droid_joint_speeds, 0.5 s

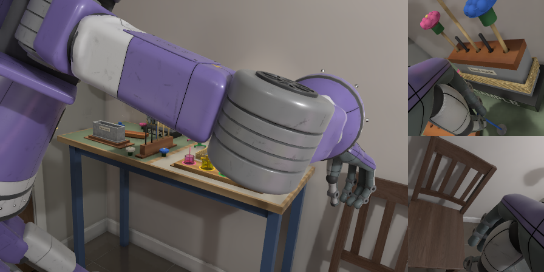R joints 94 56 -74 103 -131 61 -133, 580 -224 136, 0 0 -100, 99 10 0, 16, tips 15 32 124, 21 62 125, 4 62 125, -13 63 122. L joints 74 88 -72 85 50 -67 104, 374 656 81, 0 0 -100, 0 -100 0, 0, tips 15 -38 124, 21 -52 125, 4 -53 125, -13 -50 122. Torso joints 392. Base. Camera 101 -684 418, 34 90 -27, 94 -33 7

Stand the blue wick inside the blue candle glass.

[0.00, 0.00, 0.00, 0.00, 0.00, 0.00, 0.00, 0.84, 0.000, 0.000, 0.000, 0.000, 0.000, 0.000, 0.000, 0.000, 0.000, 0.000, 0.000, 0.000, 0.07, 0.18, 0.12, 0.21, 0.08, -0.18, -0.09, 0.99, 0.000, 0.000, 0.000, 0.000, 0.000, 0.000, 0.000, 0.000, 0.000, 0.000, 0.000, 0.000, 0.000, 0.000, 0.000, 0.000]
